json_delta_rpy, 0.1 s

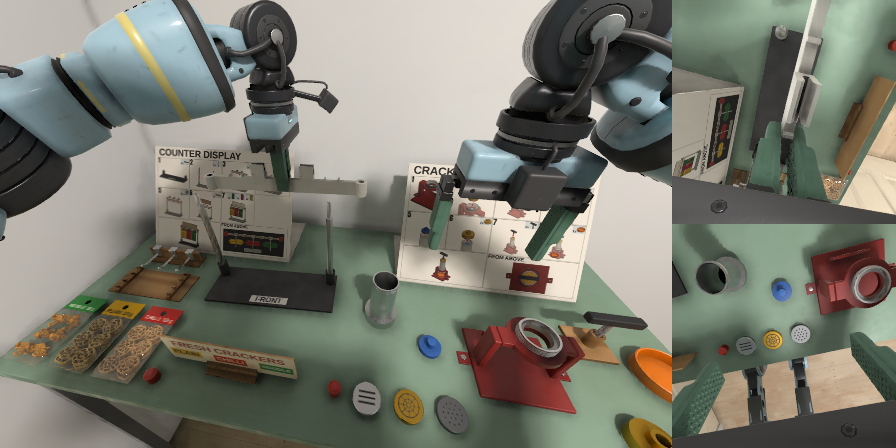R 471 -131 294, 0 0 -100, 0 -100 0, 110. L 590 174 296, 0 -1 -100, -100 -6 0, 7. Base. Camera 212 15 493, 80 13 -59, 17 -99 0

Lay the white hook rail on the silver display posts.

{"left": {"position": {"x": 4.1, "y": 16.5, "z": -4.2}, "grip": 0.00}}
